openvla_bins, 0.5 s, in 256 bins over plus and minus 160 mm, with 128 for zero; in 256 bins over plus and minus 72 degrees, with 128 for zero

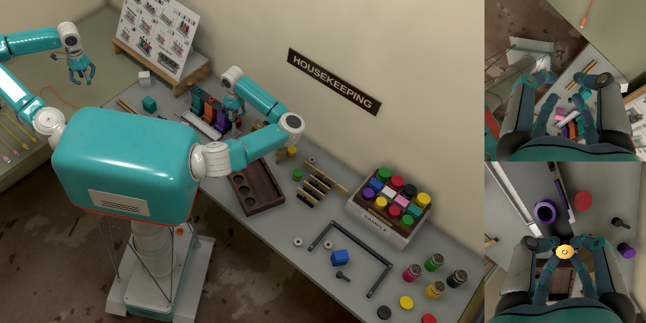R -31 -191 1821, 2 55 83, 95 24 -19, 24, tips 0 -19 123, 18 0 122, 0 18 122, -19 0 123. L -611 -320 1725, -3 57 82, -67 -63 41, 35, tips 0 24 123, 24 0 123, 0 -24 123, -24 0 123. Base. Camera 1545, 4 -56 -83

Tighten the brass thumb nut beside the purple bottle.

127 129 128 126 76 51 77 128 122 129 134 128 129 128 132 129 124 128 129 128 128 128 128 128 128 70 128 128 128 128 128 128 128 128 128 128 128 128 128 128 128
